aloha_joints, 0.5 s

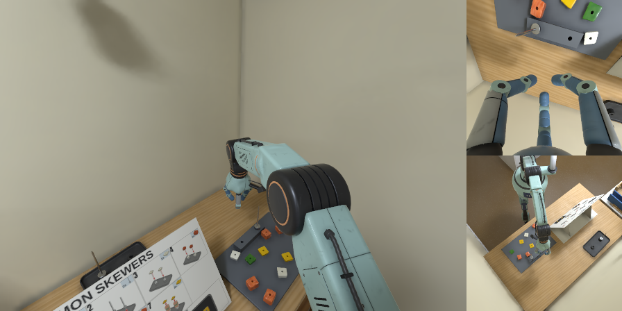R joints -4 46 59 -3 58 -104, 698 37 196, 23 -3 -97, -31 94 -10, 29, tips 0 -22 147, 20 11 146, -19 11 147. Torso joints 317. Base. Camera 58 191 738, 86 -19 -47, -21 -98 0
[-0.069, 0.797, 1.026, -0.060, 1.016, -1.807, 0.20, 0.000, -0.022, 0.147, 0.020, 0.011, 0.146, -0.019, 0.011, 0.147, 0.317, 0.000, 0.000, 0.000]

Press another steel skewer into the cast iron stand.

[0.050, 0.801, 1.037, -0.068, 1.013, -1.793, 0.21, 0.000, -0.023, 0.147, 0.020, 0.011, 0.146, -0.019, 0.011, 0.146, 0.317, 0.000, 0.000, 0.000]
